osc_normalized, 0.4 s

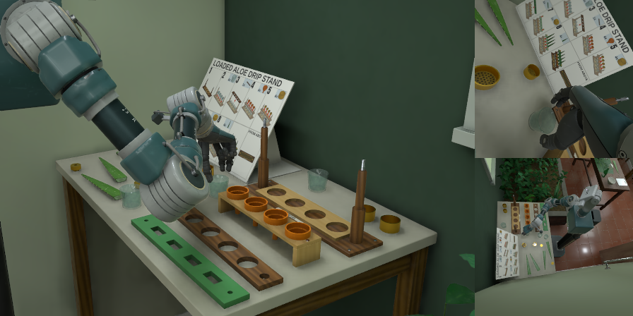R 473 10 67, 11 -17 -98, 81 59 -1, 66, tips 15 6 124, 24 87 125, 6 87 125, -10 40 66, -21 39 59. Base. Camera -91 -1174 595, 43 83 -35, 89 -46 1

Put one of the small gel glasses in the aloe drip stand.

[0.001, -0.007, -0.139, 0.000, 0.000, 0.000, -0.09, 0.001, 0.042, 0.000, 0.000, -0.045, 0.000, 0.000, -0.045, 0.000, 0.000, 0.000, 0.000, 0.000, 0.000, 0.000, 0.000, 0.000, 0.000]
